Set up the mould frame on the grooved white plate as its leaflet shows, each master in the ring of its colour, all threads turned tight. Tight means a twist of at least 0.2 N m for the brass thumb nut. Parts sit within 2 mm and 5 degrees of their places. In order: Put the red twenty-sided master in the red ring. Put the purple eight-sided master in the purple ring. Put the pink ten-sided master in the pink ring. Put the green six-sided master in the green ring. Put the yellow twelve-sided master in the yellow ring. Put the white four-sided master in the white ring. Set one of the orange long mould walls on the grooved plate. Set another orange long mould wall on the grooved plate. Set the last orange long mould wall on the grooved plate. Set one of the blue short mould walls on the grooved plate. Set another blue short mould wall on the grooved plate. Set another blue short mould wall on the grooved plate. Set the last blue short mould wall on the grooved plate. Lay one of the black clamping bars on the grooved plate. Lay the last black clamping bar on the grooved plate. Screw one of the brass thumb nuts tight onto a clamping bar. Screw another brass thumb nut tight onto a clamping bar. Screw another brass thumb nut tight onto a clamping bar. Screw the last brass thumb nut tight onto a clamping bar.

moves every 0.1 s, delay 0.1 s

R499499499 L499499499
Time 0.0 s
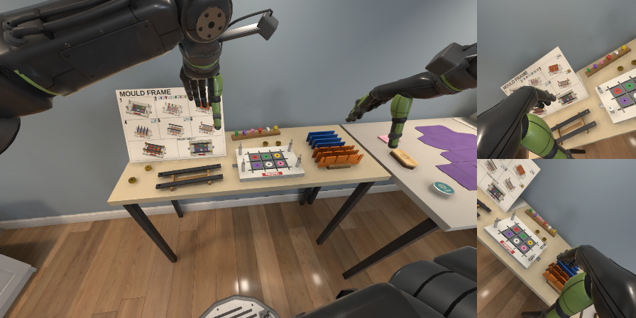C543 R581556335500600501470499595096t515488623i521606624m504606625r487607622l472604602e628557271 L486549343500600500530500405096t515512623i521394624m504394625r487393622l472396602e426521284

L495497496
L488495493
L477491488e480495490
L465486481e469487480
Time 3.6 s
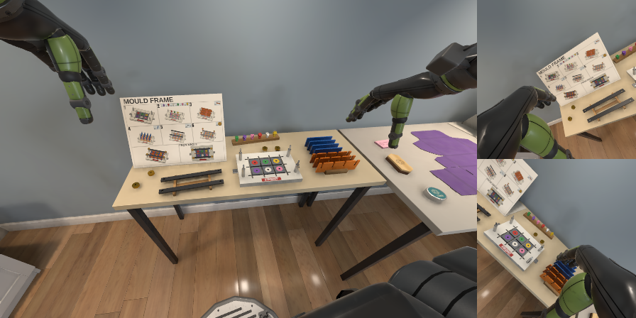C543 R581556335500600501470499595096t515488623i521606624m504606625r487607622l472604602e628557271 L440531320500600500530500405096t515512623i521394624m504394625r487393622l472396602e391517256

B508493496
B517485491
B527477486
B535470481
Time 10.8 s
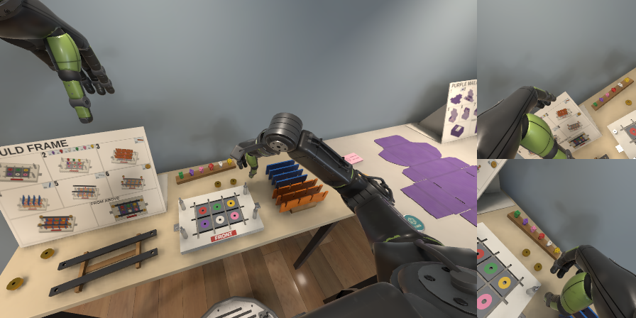C543 R506599342500600500452500588032t515523624i524571625m506571625r490540566l479539560e584593311 L440531320500600500530500405096t515512623i521394624m504394625r487393622l472396602e391517256

R452512506500518500500
R458512513501519500500
R464511519501519500500
R471510525501519500500
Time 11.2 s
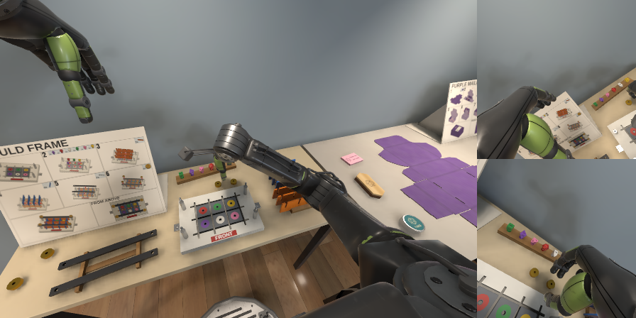C543 R486605347500600500478500598032t515523624i524571625m506571625r490540566l479539560e560596317 L440531319500600500530500405096t515512623i521394624m504394625r487393622l472396602e392517256

R476509530500518500500e467490504
R481508535500518500500e475478509
R486508539501519500500e480469512
R490512541501518501500e481473509
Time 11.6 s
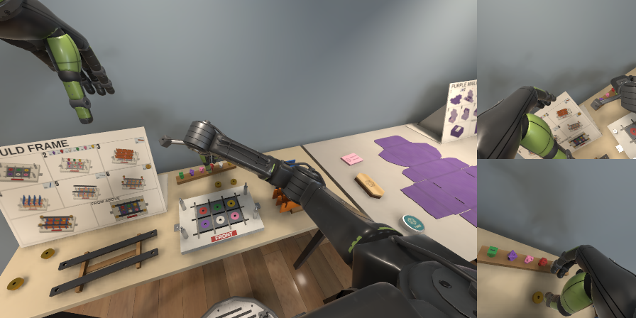C543 R475610361501600500507500600032t515523624i524571625m506571625r490540566l479539560e545591319 L441531319500600500530500405096t515512623i521394624m504394625r487393622l472396602e392517256

R494516540500516501500e478483503
R498518527500511501500
R500518511
R502513502
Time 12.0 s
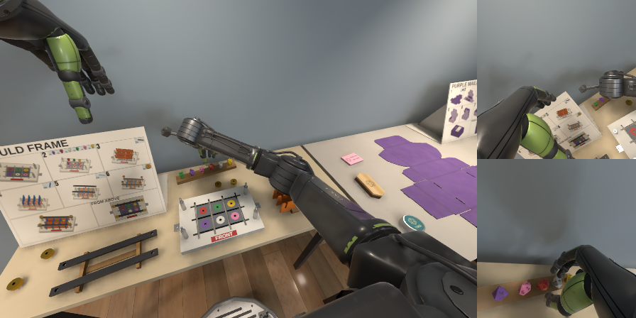C543 R472616374500600500527500596032t515523624i524571625m506571625r490540566l479539560e536583321 L441531319500600500530500405096t515512623i521394624m504394625r487393622l472396602e392517255

hold
hold
hold
hold
hold
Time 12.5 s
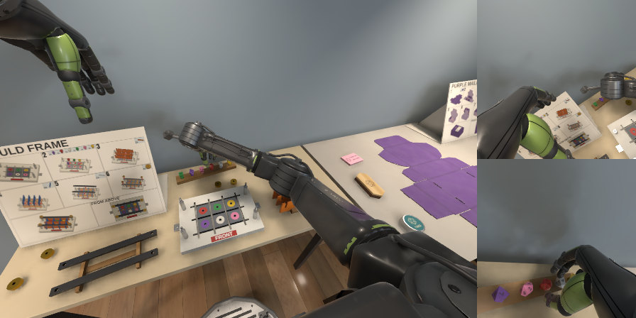C543 R472619375500600500527500596032t515523624i524571625m506571625r490540566l479539560e536584320 L441531319500600500530500405096t515512623i521394624m504394625r487393622l472396602e392517256

hold
R502498499
hold
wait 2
Re500495502
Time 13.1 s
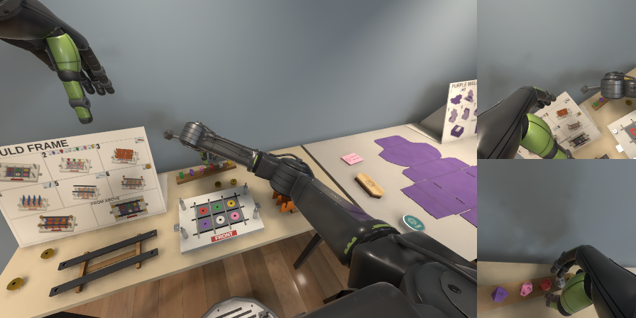C543 R472619375500600500526500596032t515523624i524571625m506571625r490540566l479539560e536584320 L441531319500600500530500405096t515512623i521394624m504394625r487393622l472396602e392517256

Re504486506
Re506475510
Re506474509
Re503473508
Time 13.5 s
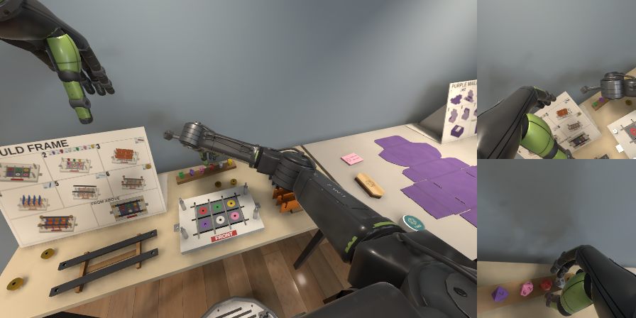C543 R472619375500600500526500596032t515523624i524571625m506571625r490540566l479539560e538578323 L441531319500600500530500405096t515512623i521394624m504394625r487393622l472396602e392517256

R501498499500500500500e500471507
Re500470505
Re499472503
Re496471502
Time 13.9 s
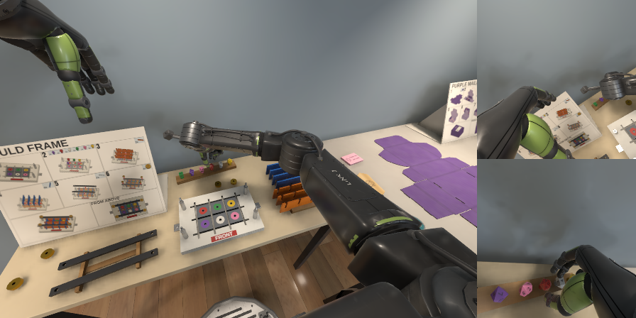C543 R473619375500600500527500596032t515523624i524571625m506571625r490540566l479539560e539566326 L441531319500600500530500405096t515512623i521394624m504394625r487393622l472396602e392517256

Re494471501
Re493471498
Re491472497
Re488472495
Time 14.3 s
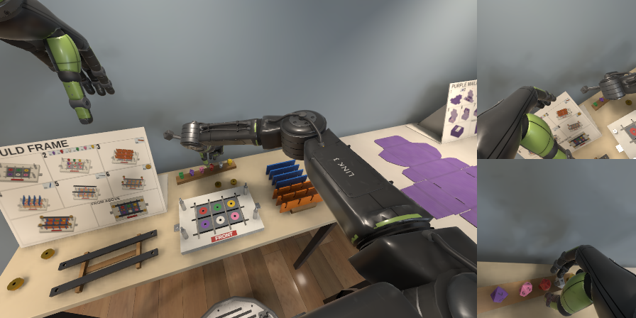C543 R473619375500600500527500596032t515523624i524571625m506571625r490540566l479539560e537553326 L441531319500600500530500405096t515512623i521394624m504394625r487393622l472396602e392517256

Re486474494
Re485475492
Re483477491
Re482478489
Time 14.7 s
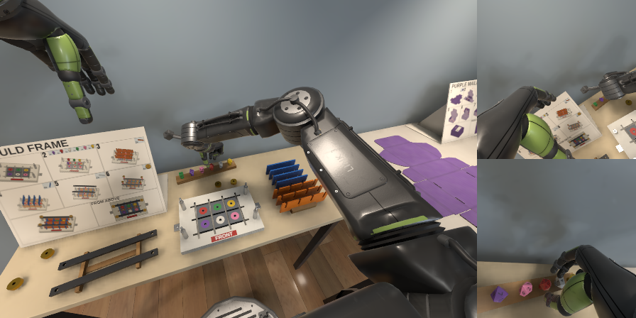C543 R473619375500600500527500596032t515523624i524571625m506571625r490540566l479539560e532541323 L441531319500600500530500405096t515512623i521394624m504394625r487393622l472396602e392517256

Re484483490
R501498500
hold
hold
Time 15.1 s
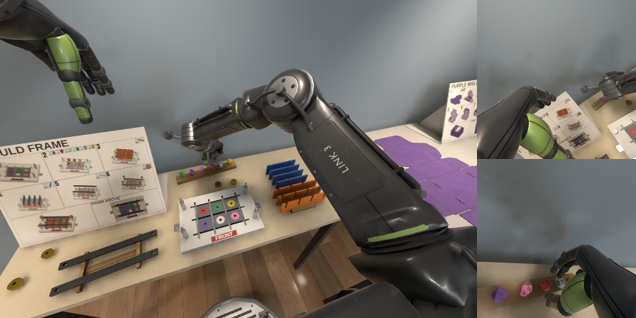C543 R473619375500600500527500596032t515523624i524571625m506571625r490540566l479539560e526534320 L441531319500600500530500405096t515512623i521394624m504394625r487393622l472396602e392517256

hold
R501500499
R503505500499500500500
R504510501498501500500e506514505
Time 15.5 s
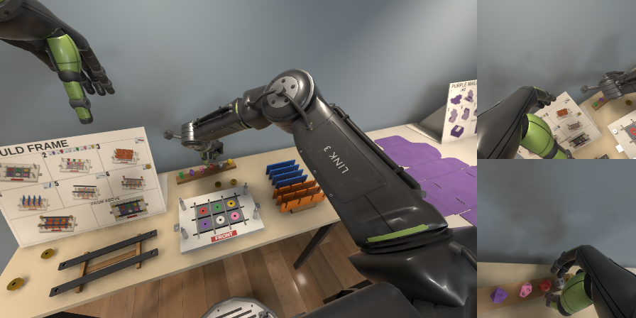C543 R473619375500600500527500596032t515523624i524571625m506571625r490540566l479539560e526534320 L441531319500600500530500405096t515512623i521394624m504394625r487393622l472396602e392517256

R504512501e506519507
R502512500e504516505
R501510499e502512503
R501507499e501510502
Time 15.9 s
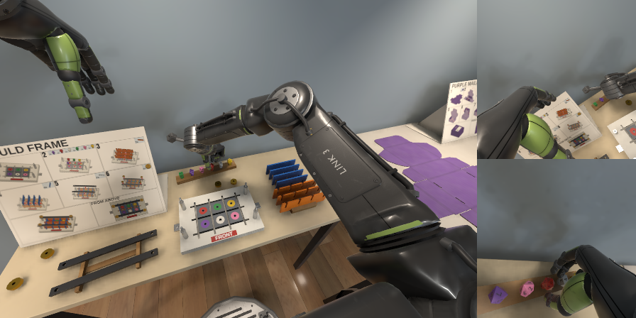C543 R473624375500600498528502596032t515523624i524571625m506571625r490540566l479539560e528540322 L441531319500600500530500405096t515512623i521394624m504394625r487393622l472396602e392517256

R501503499
R501500499
hold
hold
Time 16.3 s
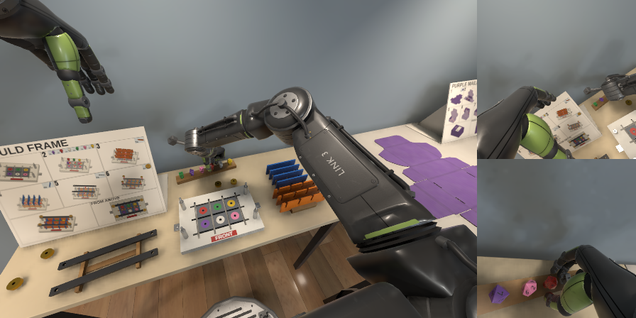C543 R474626375500600498528502596032t515523624i524571625m506571625r490540566l479539560e529542322 L441531319500600500530500405096t515512623i521394624m504394625r487393622l472396602e392517256

R501500499t500506500i500495500m500495500
Re502506502
R501500499i500495500m500495500
Rt500505500i500495500m500495500
Ri500495500m500495500
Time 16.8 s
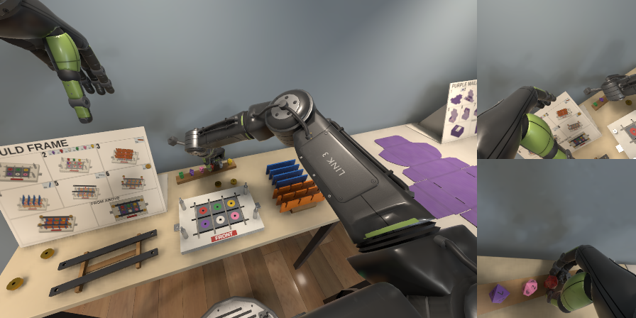C543 R474627375500600498528502596021t515529625i524565626m506565625r490540566l479539560e529543323 L441531319500600500530500405096t515512623i521394624m504394625r487393622l472396602e392517256

Rt500504500i500494500m500495500
Rt500499500i500499500m500495500
Rm500495500
Rm500495500
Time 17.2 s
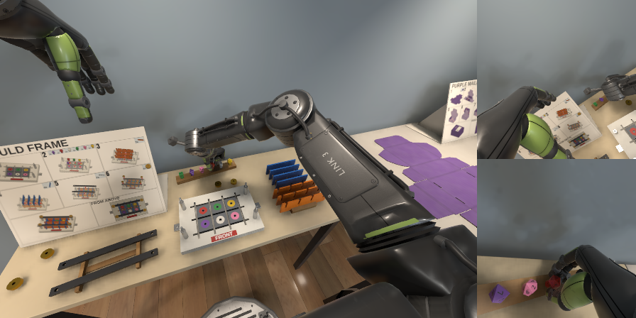C543 R474627375500600498528502596014t515531625i524561626m506559626r490540566l479539560e529543323 L441531319500600500530500405096t515512623i521394624m504394625r487393622l472396602e392517256

Rm500495500
Rm500495500
R501498499t500503499i500498499m500499499
R501495499t500508498i499495499m500498498r500500499l500500499
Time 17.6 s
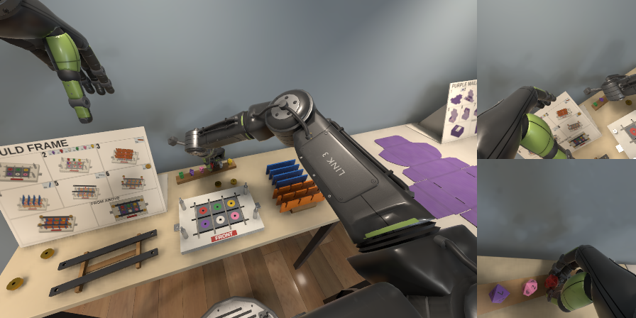C543 R474627375500600498528502596013t515530625i524562626m506553626r490540566l479539560e529543323 L441531319500600500530500405096t515512623i521394624m504394625r487393622l472396602e392517256

R501491499t500504500i500494500m500497500r500499500e506502502
R501483498t500503500i500498500m500498500e508500503
R501478495t501506499i499497499m500497499r500500498l500500498e510496502
R500476481500501500500t502510497i499497498m500496498r500500497l500500497e515498503
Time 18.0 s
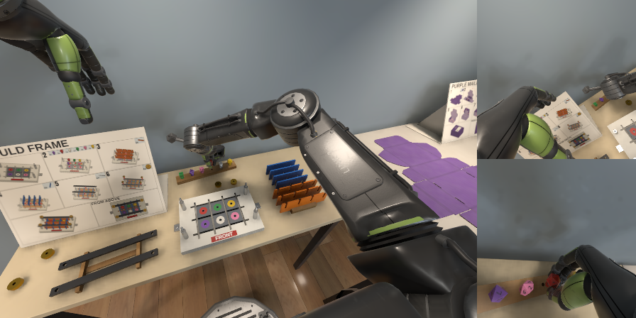C543 R474622375500600498528502596007t515533624i524559626m506551625r490540566l479539559e532543323 L441531319500600500530500405096t515512623i521394624m504394625r487393622l472396602e392517255

R500479465500502500500i499496498m500497498r500500497l501500497e516500504
R499483456500502500500t501509498i499493498m500496499r500500497l501501497
R499488452500503500500t501507498i499491498r500500497
R499490450500503500500r500500497l500500498
